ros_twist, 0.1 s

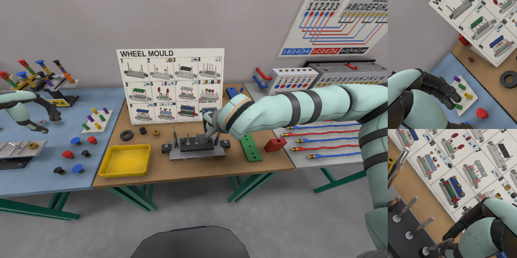R 453 -89 949, 4 2 -100, 98 17 4, 0, tips 13 31 105, 14 47 105, 5 37 59. L 436 332 1053, 0 0 -100, -100 0 0, 30, tips 13 -18 105, 20 -60 105, 6 -61 106. Base. Head -6 39. Camera 179 -8 1302, 64 -8 -77, -10 -99 2

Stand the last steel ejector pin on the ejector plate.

right_twist: {linear: {x: 0.000, y: 0.000, z: 0.000}, angular: {x: 0.00, y: 0.00, z: 0.00}}
right_gripper: {position: 0.001}
right_thumb: {thumb_x: 0.000, thumb_y: 0.000, thumb_z: 0.000}
right_index: {index_x: 0.000, index_y: 0.000, index_z: 0.000}
right_middle: {middle_x: 0.000, middle_y: 0.000, middle_z: 0.000}
left_twist: {linear: {x: 0.000, y: 0.000, z: 0.000}, angular: {x: 0.00, y: 0.00, z: 0.00}}
left_gripper: {position: 0.030}
left_thumb: {thumb_x: 0.000, thumb_y: 0.000, thumb_z: 0.000}
left_index: {index_x: 0.000, index_y: 0.000, index_z: 0.000}
left_middle: {middle_x: 0.000, middle_y: 0.000, middle_z: 0.000}
cmd_vel: {linear: {x: 0.000, y: 0.000}, angular: {z: 0.00}}
head: {pan: 0.00, tilt: 0.00}
